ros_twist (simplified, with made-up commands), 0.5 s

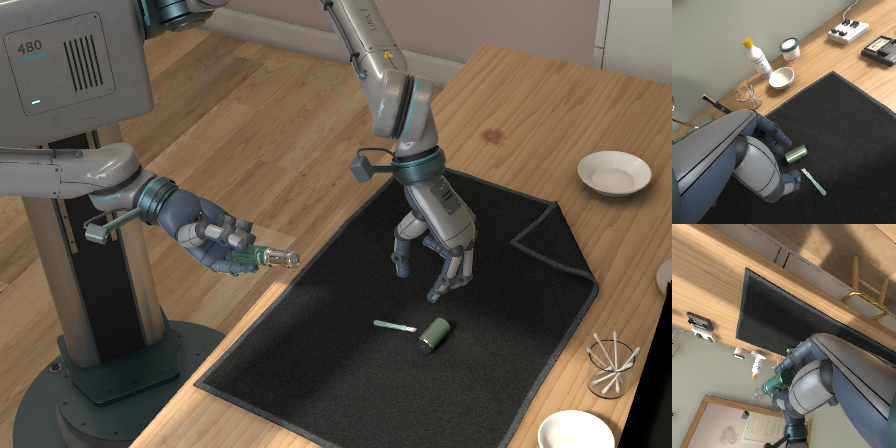R 596 103 145, 86 39 34, 16 42 -89, 16, tips 15 33 122, 24 65 123, 6 63 123, -8 29 64, -17 30 57. L 700 292 101, -13 -28 -95, -83 -49 25, 34, tips 15 -23 122, 24 -72 123, 6 -72 123, -9 -32 78, -18 -32 70. Camera 1524 -170 961, -71 30 -63, 43 90 -5

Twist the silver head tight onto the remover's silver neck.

right_twist: {linear: {x: -0.002, y: -0.009, z: -0.013}, angular: {x: 0.25, y: 0.12, z: -0.27}}
right_gripper: {position: 0.002}
right_thumb: {thumb_x: -0.002, thumb_y: -0.008, thumb_z: 0.002}
right_index: {index_x: 0.001, index_y: 0.004, index_z: 0.000}
right_middle: {middle_x: 0.000, middle_y: 0.004, middle_z: 0.001}
right_ring: {ring_x: 0.000, ring_y: 0.000, ring_z: 0.000}
right_little: {little_x: 0.000, little_y: 0.000, little_z: 0.000}
left_twist: {linear: {x: 0.032, y: 0.009, z: -0.063}, angular: {x: 0.44, y: -0.14, z: -0.18}}
left_gripper: {position: 0.034}
left_thumb: {thumb_x: 0.000, thumb_y: 0.000, thumb_z: 0.000}
left_index: {index_x: 0.000, index_y: 0.000, index_z: 0.000}
left_middle: {middle_x: 0.000, middle_y: 0.000, middle_z: 0.000}
left_ring: {ring_x: 0.000, ring_y: 0.000, ring_z: 0.000}
left_little: {little_x: 0.000, little_y: 0.000, little_z: 0.000}
